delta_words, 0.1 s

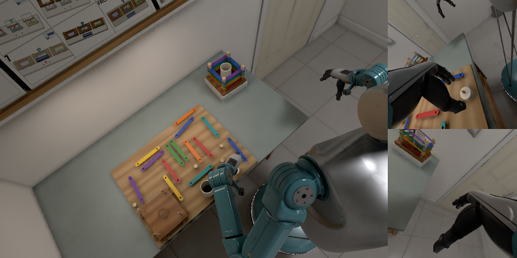R 514 901 611, 0 100 0, -31 0 95, 96, tips 15 -12 123, 21 106 124, 4 106 125. L 64 992 283, 1 100 3, -47 4 -88, 60, tips 15 -10 125, 21 -84 126, 4 -85 125. Base. Camera 1070, -11 89 44, 99 12 0

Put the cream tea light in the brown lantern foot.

R right 0 tipaway 0 L right 8 down 9 away 2 tipaway 0 open 1t500500500i500500500m500501500
